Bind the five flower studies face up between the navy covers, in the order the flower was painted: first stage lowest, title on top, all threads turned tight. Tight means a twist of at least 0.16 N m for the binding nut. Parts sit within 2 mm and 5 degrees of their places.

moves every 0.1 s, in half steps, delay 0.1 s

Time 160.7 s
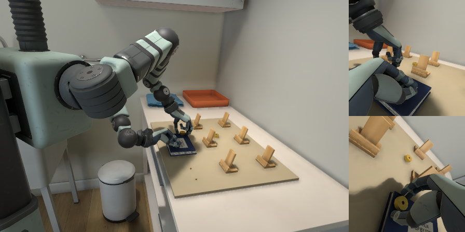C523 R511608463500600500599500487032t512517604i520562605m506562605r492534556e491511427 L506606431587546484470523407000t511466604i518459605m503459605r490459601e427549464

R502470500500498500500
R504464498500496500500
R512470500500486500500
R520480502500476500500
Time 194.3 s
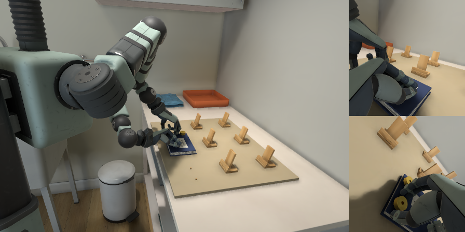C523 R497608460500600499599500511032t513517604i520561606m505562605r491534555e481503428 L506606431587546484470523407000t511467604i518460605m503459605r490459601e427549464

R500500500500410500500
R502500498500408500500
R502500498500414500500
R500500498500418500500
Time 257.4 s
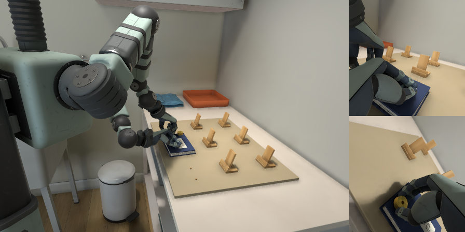C523 R495608458500600500588500548015t509526603i521553605m505554604r491536547e475496426 L506606431587546484471523407000t511466604i518460605m503459605r491461600e427549464

R498500500t499500500i500499500m504502501
Rt499500500i500501500
Rt500500499m502502500
Rt500499499i500500499m501501499
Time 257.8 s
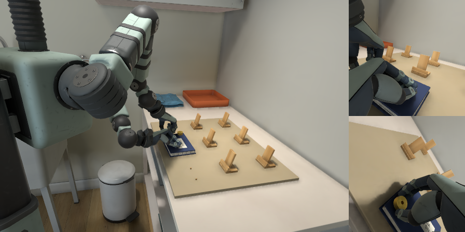C523 R494608458501600500588500547019t507524604i521555605m509557606r491536547e475496426 L506606431587546484471523407000t511466604i518460605m503459605r491461600e427549464

Rt501497499i500502499m502503499
Rt502492500i500507500m501506499r500499502
Rt503493501i499509500m499507500r500498505
Rt503496502i499505501m497504501r501498505
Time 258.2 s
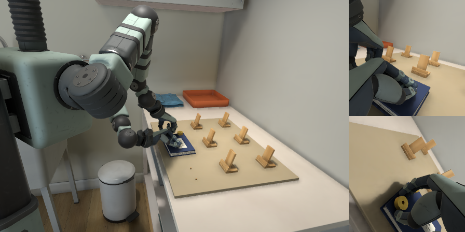C523 R494608458500600500588500547028t509519603i521559605m510561605r491535548e475496426 L506606431587546484471523407000t511466604i518460605m503459605r491461600e427549464

Rt503499501m496500500r501499505
Rt502497500i499501500m497500500r500500504 L498516498
R502494500t502495500i499504500m498503500 L498510498
R502486500r500500502 L498504498
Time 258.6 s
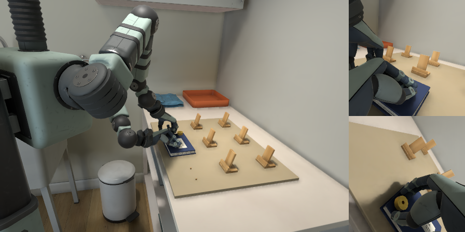C523 R494608458500600500588500547035t512516604i520563605m506564605r492534554e475496426 L506606431587546484470523407000t511466604i518460605m503459605r491461600e427549464

R500474498 L496488498i501498500
R498460500 L490472498500500500500t501498499i501498500
R494446504t500496500i500504500m500504500 L480454496t500503500i501493501m500495500r499494501
R490438508t500492500i500507500m500507500 L470444495t500513501i502483502m500487501r500489500
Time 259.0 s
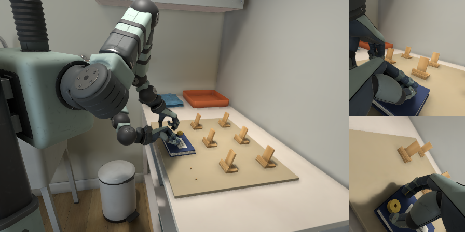C523 R495602458500600500588500547042t513512604i520567605m505567605r492534555e474492423 L505602431587547484470523407000t511467603i519460605m503459605r490458602e426548466

R488430512t500490500i500509500m500509500 L460442495t500519501i501476501m500479501r500480501
R488428518t500493500 L454442493m500484500r500485500
R490430518 L456444493t501509500i499488499m500490500r500489500
R490438516 L462452493
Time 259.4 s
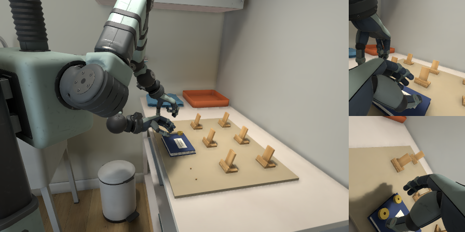C523 R493587461500600500588500547061t513503604i520576605m505576605r492534555e471482415 L496590429587547484470523407032t511484604i520438606m503440605r489440603e423541471

R492456512 L472466495i499499500m500498500
R494474506 L482480496
R498488502 L492490498
Lt501499500i499501499
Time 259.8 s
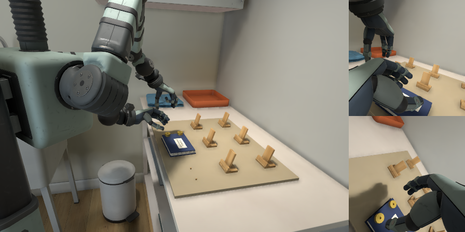C523 R491578464500600500588500547062t513502604i520576605m505576605r492534555e469477409 L491583428587547484470523407037t512486604i519436606m503437605r489437603e420537474

hold
hold
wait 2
R496500498
R496498498
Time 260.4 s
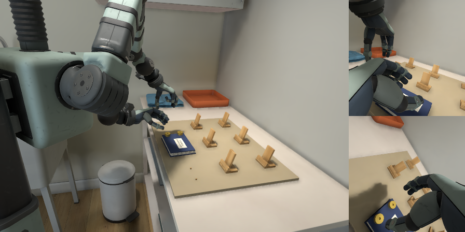C523 R492578464500600500588500547062t513502604i520576605m505576605r492534555e469477409 L491583428587547484470523407035t513485604i518437605m503437605r489437603e420537474

hold
L500500498
hold
L498500498
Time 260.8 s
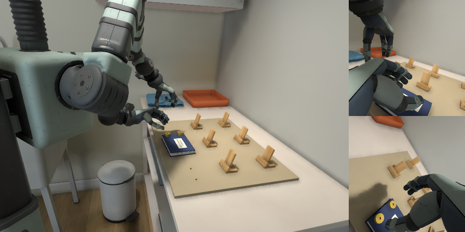C523 R491578464500600500588500547062t513502604i520576605m505576605r492534555e469476409 L491583428587547484470523407035t513485604i518437605m503437605r489437603e420537474

hold
hold
hold
hold
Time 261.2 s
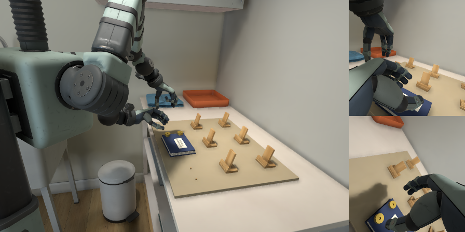C523 R491578464500600500588500547062t513502604i520576605m505576605r492534555e469476409 L491584428587547484470523407035t513485604i518437605m503437605r489437603e420537474

hold
hold
hold
hold
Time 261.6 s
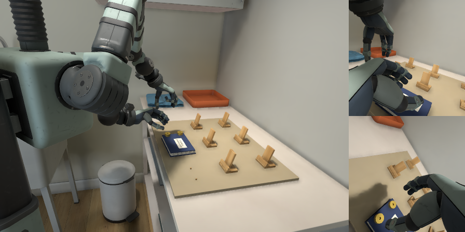C523 R491578464500600500588500547062t513502604i520576605m505576605r492534555e469476409 L491583428587547484470523407035t513485604i518437605m503437605r489437603e420537474

done
